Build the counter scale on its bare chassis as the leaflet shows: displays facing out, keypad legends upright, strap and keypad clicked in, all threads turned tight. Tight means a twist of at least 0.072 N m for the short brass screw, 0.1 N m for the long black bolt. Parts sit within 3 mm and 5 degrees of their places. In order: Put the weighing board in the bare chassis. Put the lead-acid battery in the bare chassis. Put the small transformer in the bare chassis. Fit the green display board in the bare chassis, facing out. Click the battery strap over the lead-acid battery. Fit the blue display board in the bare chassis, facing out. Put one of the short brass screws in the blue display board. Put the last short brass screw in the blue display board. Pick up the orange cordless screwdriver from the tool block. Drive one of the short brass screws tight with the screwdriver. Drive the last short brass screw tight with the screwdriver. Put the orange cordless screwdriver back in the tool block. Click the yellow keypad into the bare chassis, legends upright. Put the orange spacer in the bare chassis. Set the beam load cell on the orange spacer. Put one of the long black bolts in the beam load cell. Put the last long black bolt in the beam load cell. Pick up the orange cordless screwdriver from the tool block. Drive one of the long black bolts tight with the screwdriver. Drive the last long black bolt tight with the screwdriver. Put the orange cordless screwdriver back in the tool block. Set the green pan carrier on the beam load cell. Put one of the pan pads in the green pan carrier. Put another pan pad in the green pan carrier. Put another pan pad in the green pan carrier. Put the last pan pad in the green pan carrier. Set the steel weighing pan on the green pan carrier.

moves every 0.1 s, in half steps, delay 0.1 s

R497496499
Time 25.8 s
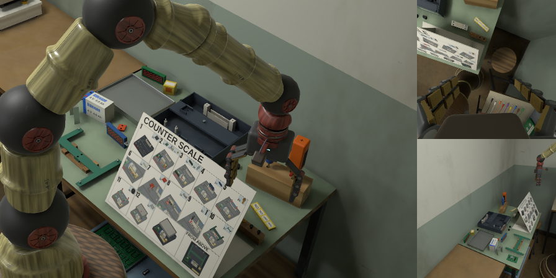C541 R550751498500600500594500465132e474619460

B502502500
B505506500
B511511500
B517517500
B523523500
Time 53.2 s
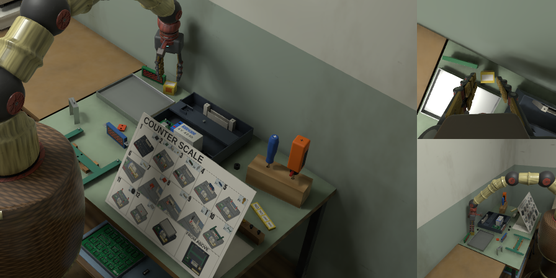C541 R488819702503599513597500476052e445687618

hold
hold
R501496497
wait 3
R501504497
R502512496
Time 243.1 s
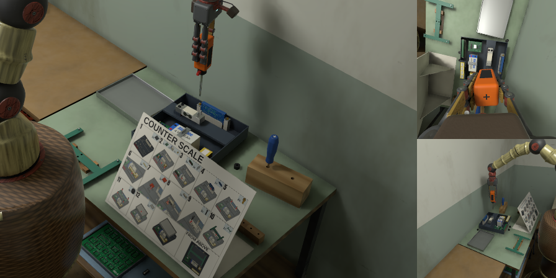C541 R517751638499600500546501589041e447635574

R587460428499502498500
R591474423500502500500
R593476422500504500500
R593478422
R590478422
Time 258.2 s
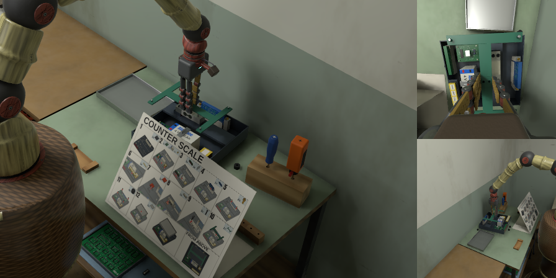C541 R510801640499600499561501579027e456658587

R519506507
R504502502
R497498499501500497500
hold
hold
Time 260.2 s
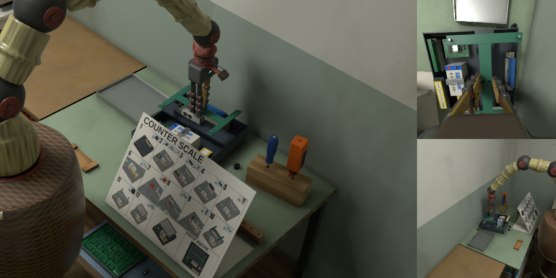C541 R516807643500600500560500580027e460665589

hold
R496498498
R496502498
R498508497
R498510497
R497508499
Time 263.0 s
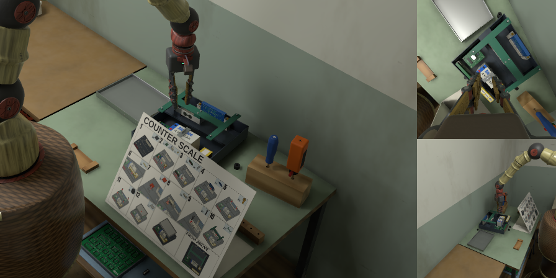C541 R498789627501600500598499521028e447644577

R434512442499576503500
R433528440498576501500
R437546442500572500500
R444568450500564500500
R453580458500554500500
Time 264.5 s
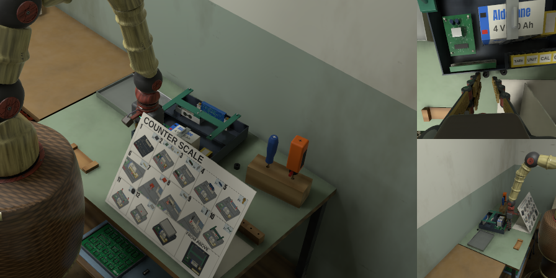C541 R476825606500600500577500436028e449658580

hold
hold
R500502500
R499510498
R499518498
R497524499
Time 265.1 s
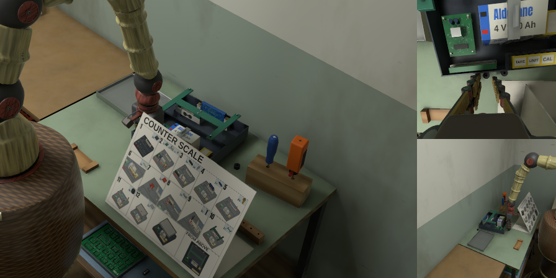C541 R476827607500600500577500436029e450659581

R497524499
R497522499
R500514500
R499508498
hold
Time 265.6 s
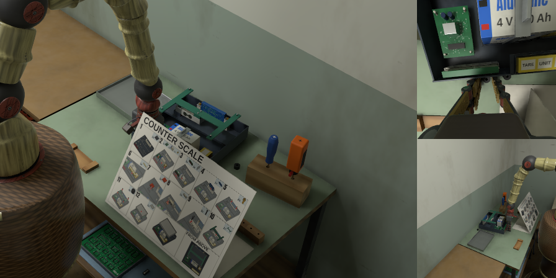C541 R476833607500600500577500436028e452664583

hold
R497496499500500500481
hold
hold
hold
hold
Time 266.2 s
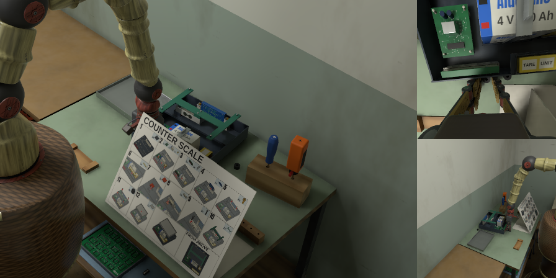C541 R476834607500600500577500436028e452665583

hold
hold
hold
hold
hold
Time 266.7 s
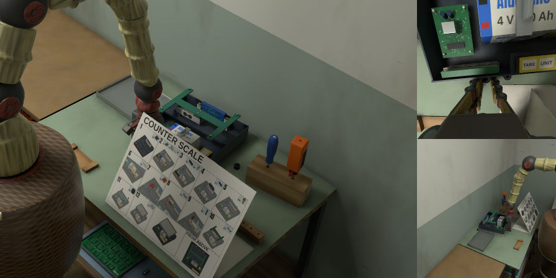C541 R476834607500600500577500436018e452665583

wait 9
R499488498
R498474497
R499454498
R497438499
R500428507500506500500
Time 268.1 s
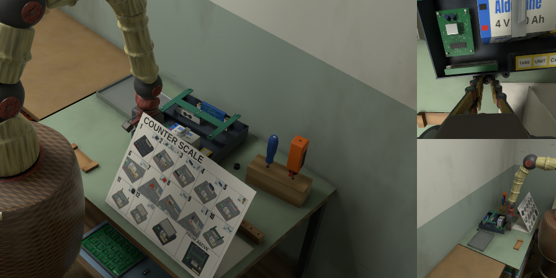C541 R476829607500600500577500436017e451661581

R501428513500516500500
R504438526500534500500
R508448540500548500500
R511458552499560503500
R513464560501568502500
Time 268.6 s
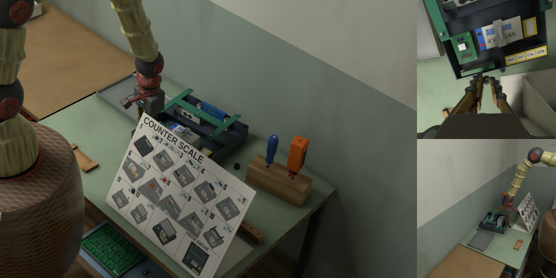C541 R477813612501600500561500421017e444650578

R513466560501572502500
R512466558500574500500
R512464558500574500500
R512466558502572499500
R512468558503572501500
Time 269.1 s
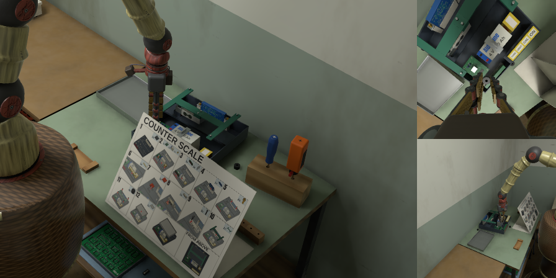C541 R481804628500600499500499400017e442648583

R513470555503570501500
R510480548500560500500
R508490537500546500500
R504500521502530499500
R502504511502514499500
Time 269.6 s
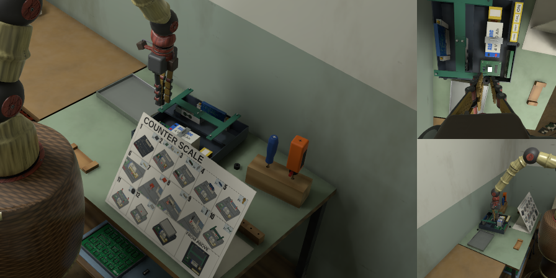C541 R485799642499600499447499415017e442650588

hold
R499498498500502500500
hold
hold
R497498499
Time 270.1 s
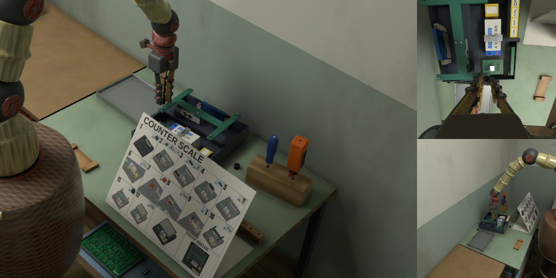C541 R485800643500600500441500419017e443651588

hold
hold
R499498498
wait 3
R496502498
R496508498
R497516499
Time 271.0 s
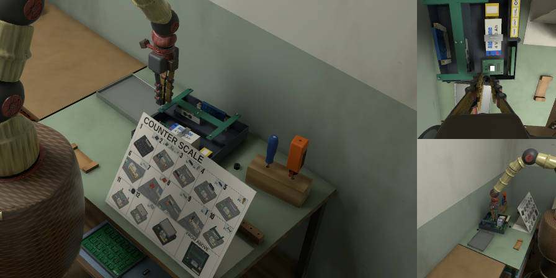C541 R485801643500600500441500419017e443651589

R498520501
R497520499
R497516499
R497510499
R499504498
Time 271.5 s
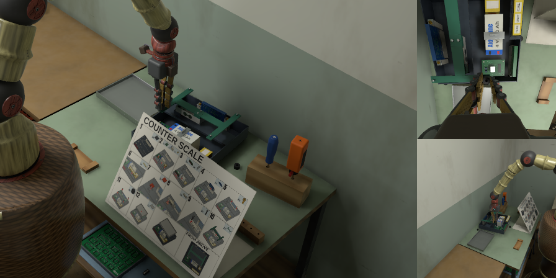C541 R485806644500600500441499419017e444655591

R499500498
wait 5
R499496498
hold
hold
R499496498500500500510
R498496497500500500509
hold
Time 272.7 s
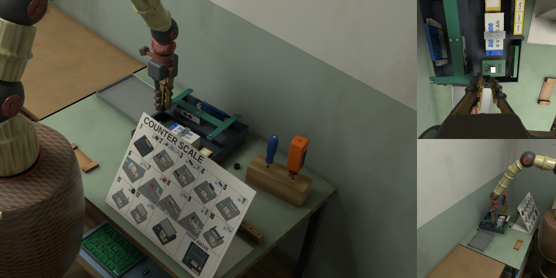C541 R485807644500600500441500419017e445656591

hold
hold
hold
R499492498
R499482498
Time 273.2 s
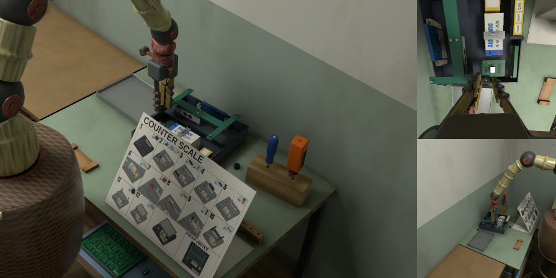C541 R485807643500600500441500419027e445655591

R499466491500506500500
R499452482500518500503
R498444466500534500500
R500442451500548500500
R502452438500560500500
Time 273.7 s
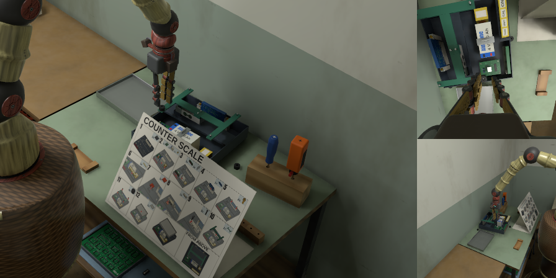C541 R485797639500600500428500431027e442649586

R503470432500568500500
R504494430498572501500
R502510431498572501500
R502522431500572500500
R502526431500572500500
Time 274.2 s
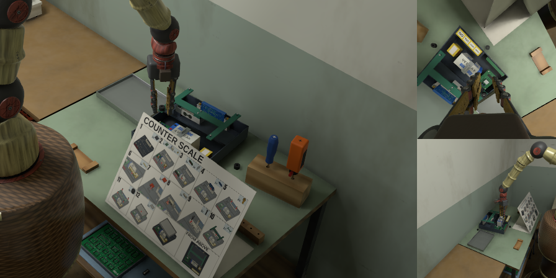C541 R486794621500600500401500486030e441641576

R501538429500572500500
R502552431499570498500
R501572436497566499500
R503584447500558500500
R503586458500544500500
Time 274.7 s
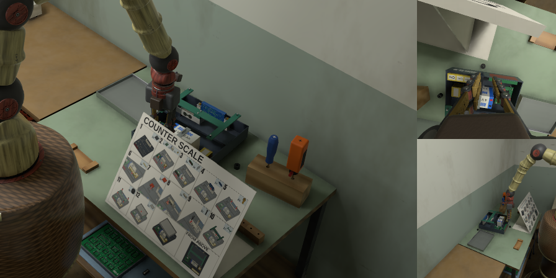C541 R487808604500600500412500547030e447646571

R501576471499526498500
R498556485499514498500
R496536493
R496518498
hold
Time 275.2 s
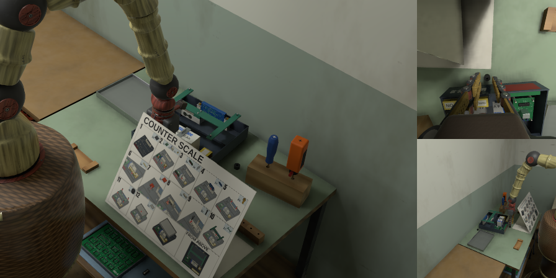C541 R487825599499600500422500563030e456658574

hold
hold
R497502499
R497510499
R497518499
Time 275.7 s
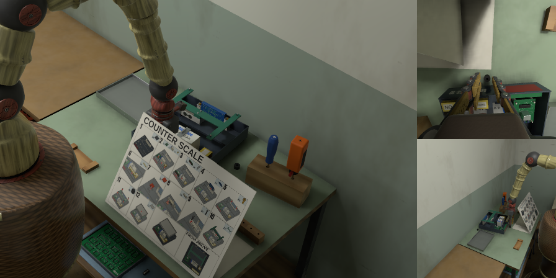C541 R487826599500600500422500563030e456659575

R498522501
R498522501
R495522499
R496514498
R497506499
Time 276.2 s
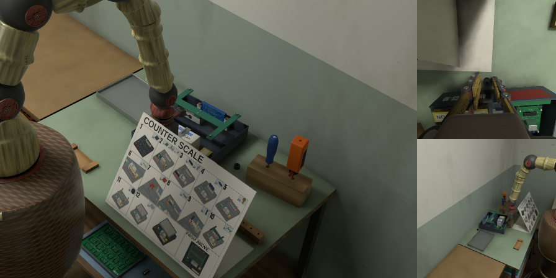C541 R487833599500600500422500563030e459664577

hold
hold
R497498499502500499480
hold
hold
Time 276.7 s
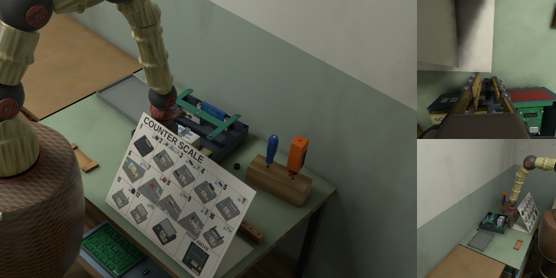C541 R487834599500600500422500563030e459665577

R499496498
hold
hold
hold
hold
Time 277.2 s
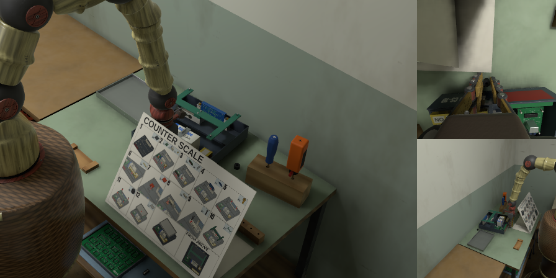C541 R487834599500600500422500563019e459665577

hold
hold
hold
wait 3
R497486499
R497472499
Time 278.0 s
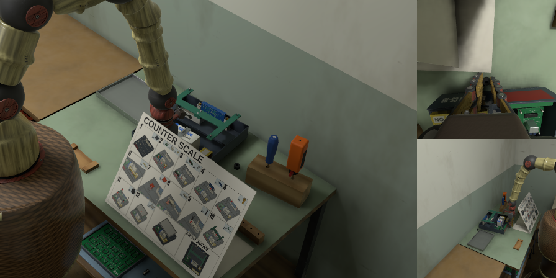C541 R487833599500600500422500563018e459665577

R497452499
R496434498
R499420498
R504414500498496501500
R522420505498484501500
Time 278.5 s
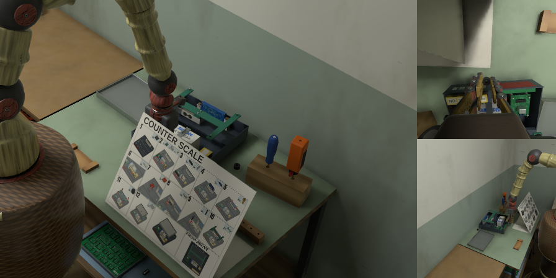C541 R487818599501600501422500562018e454655573

R544430511498470501500
R574442518498454501500
R597452525500440500500
R608460528500432500500
R610464527502432499500
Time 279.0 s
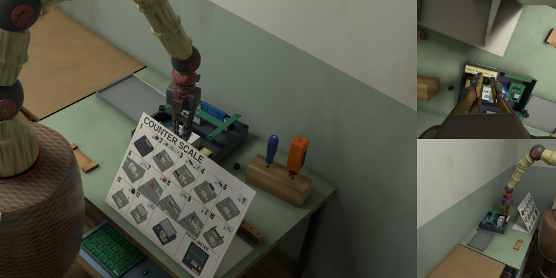C541 R505803604499600500404499528018e454648569

R593474523502440499500
R571484517502452499500
R544496511501468497500
R522502505501484497500
hold
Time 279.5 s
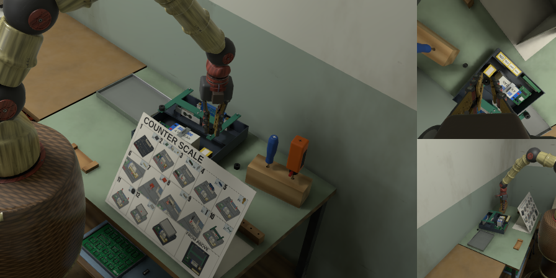C541 R525800609499600501401499486018e464653570

R499498498
R497498499500500500500
R497498499
hold
R498500504
